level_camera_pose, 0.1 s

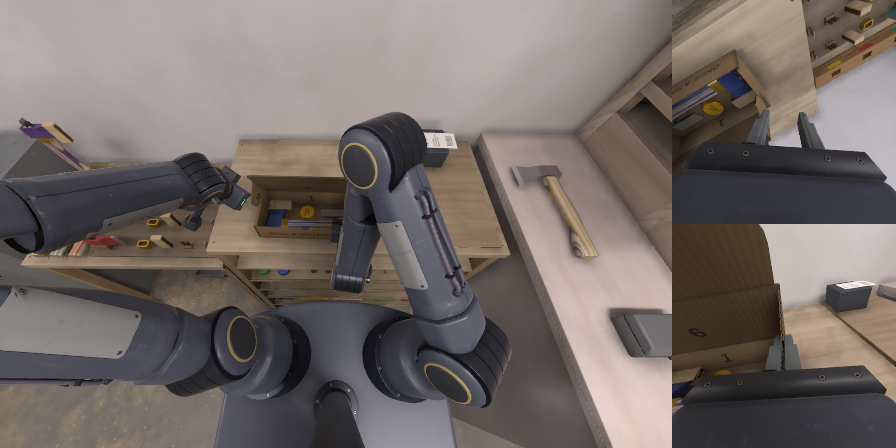R 54 581 396, 12 17 98, 99 4 -12, 2. L -263 507 391, -14 83 53, -82 -40 41, 40. Base. Head 1 60. Camera 693, 0 86 50, 100 0 0
R513645349512517598599504488002 L434627348486583553418460541040 B500500500 E500500

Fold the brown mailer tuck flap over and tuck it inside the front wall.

R513645349512518598599504487000 L433623352483590541433459562040
